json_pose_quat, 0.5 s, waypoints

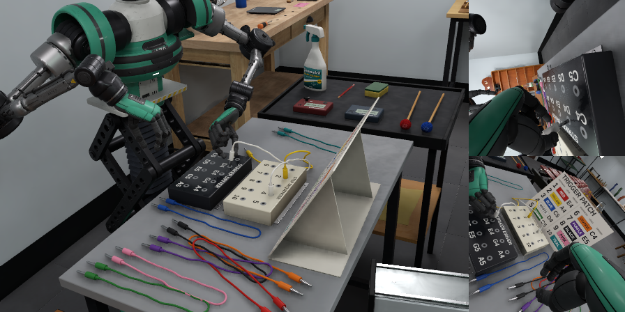R 368 -298 1043, -1 0 -100, 74 67 0, 18, tips 15 30 124, 21 63 125, 4 63 125, -12 64 122, -27 66 109. L 363 -13 886, 69 -41 -60, 51 86 -1, 9, tips 15 -30 124, 15 -63 126, 7 -44 74, -10 -40 66, -21 -39 59. Base. Camera 1230 -990 1550, -58 67 -46, 78 63 -7
{"right": {"position": [0.368, -0.298, 1.043], "rotation": [0.004, -0.404, -0.915, 0.000], "gripper": 0.018, "thumb": [0.015, 0.030, 0.124], "index": [0.021, 0.063, 0.125], "middle": [0.004, 0.063, 0.125], "ring": [-0.012, 0.064, 0.122], "little": [-0.027, 0.066, 0.109]}, "left": {"position": [0.363, -0.013, 0.886], "rotation": [0.430, 0.236, 0.863, -0.121], "gripper": 0.009, "thumb": [0.015, -0.030, 0.124], "index": [0.015, -0.063, 0.126], "middle": [0.007, -0.044, 0.074], "ring": [-0.010, -0.040, 0.066], "little": [-0.021, -0.039, 0.059]}, "base": [0.000, 0.000, 0.000]}

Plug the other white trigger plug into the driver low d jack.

{"right": {"rotation": [0.002, -0.404, -0.915, 0.002], "middle": [0.004, 0.063, 0.124]}, "left": {"position": [0.371, -0.011, 0.890], "thumb": [0.015, -0.031, 0.124], "index": [0.015, -0.064, 0.126]}}
